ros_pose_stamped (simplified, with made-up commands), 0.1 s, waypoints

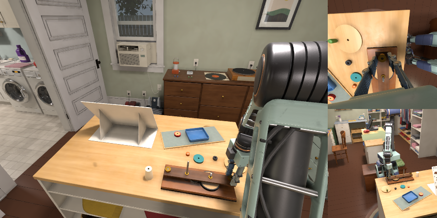R 412 -185 83, 0 1 -100, -100 0 0, 38. Base. Camera 10 131 684, 85 -4 -52, -4 -100 0
pose: {position: {x: 0.4120, y: -0.1852, z: 0.0831}, orientation: {x: -0.709, y: 0.705, z: 0.003, w: 0.002}}
gripper: {position: 0.0379}
base: {forward: 0.0000, left: 0.0000, turn_left: 0.000}

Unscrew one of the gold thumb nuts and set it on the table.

pose: {position: {x: 0.4121, y: -0.1855, z: 0.0828}, orientation: {x: -0.657, y: 0.754, z: 0.005, w: 0.000}}
gripper: {position: 0.0139}
base: {forward: -0.0002, left: -0.0002, turn_left: 0.000}
